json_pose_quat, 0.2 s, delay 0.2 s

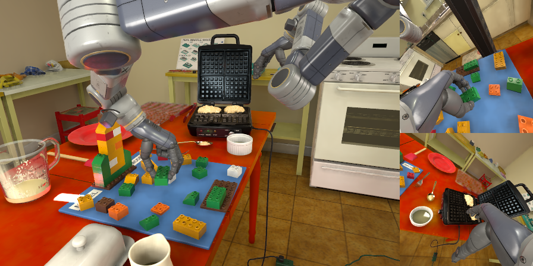R 417 -343 241, 0 0 -100, 100 0 0, 96, tips 15 -12 123, 21 106 124, 4 106 125, -13 107 122, -28 104 102. L 465 156 73, 1 0 -100, 79 62 1, 25, tips 16 -27 124, 24 -67 125, 7 -67 125, -10 -40 59, -21 -40 53. Base. Camera -2 584 414, 58 -73 -35, -79 -62 -2
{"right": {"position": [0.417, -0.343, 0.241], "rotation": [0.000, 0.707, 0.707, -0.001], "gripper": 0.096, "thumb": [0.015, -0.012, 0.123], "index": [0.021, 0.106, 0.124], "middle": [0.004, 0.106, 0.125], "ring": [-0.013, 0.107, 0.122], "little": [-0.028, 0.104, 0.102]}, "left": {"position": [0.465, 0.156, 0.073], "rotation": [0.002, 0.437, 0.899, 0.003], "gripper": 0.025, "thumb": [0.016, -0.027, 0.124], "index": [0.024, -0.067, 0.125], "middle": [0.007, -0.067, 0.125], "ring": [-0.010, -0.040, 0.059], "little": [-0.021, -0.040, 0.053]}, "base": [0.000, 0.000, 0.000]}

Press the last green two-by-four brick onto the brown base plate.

{"right": {"position": [0.418, -0.344, 0.240]}, "left": {"position": [0.394, 0.083, 0.070], "rotation": [-0.001, 0.523, 0.853, -0.002], "gripper": 0.010, "thumb": [0.021, -0.068, 0.105], "index": [0.021, -0.046, 0.117], "middle": [0.005, -0.046, 0.115], "ring": [-0.010, -0.041, 0.057], "little": [-0.021, -0.041, 0.051]}}
